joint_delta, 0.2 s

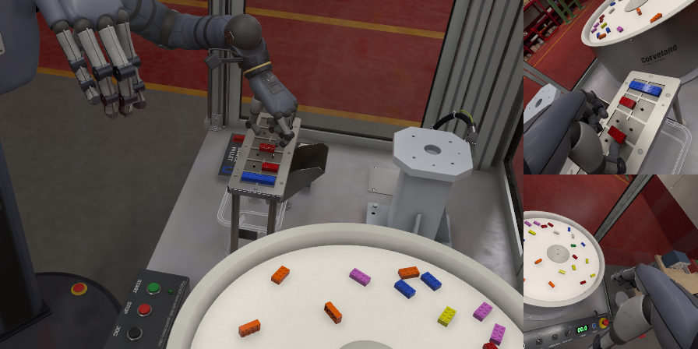R joints 118 10 -80 65 -102 94 -126, 611 -11 1379, 0 0 -100, 100 0 0, 96, tips 15 -12 123, 21 106 124, 4 106 125, -13 107 122, -28 104 102. L joints -15 49 26 120 52 -75 13, 433 435 995, 2 -7 -100, -100 -7 -2, 25, tips 16 -19 106, 16 -75 107, 7 -43 74, -10 -40 66, -22 -39 60. Torso joints 784. Base. Camera 1146 -297 1721, -55 56 -62, 68 73 6

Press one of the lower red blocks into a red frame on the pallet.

L510485489522435473590501t500500500i500500500m500500500r500500500l500500500 B500500500
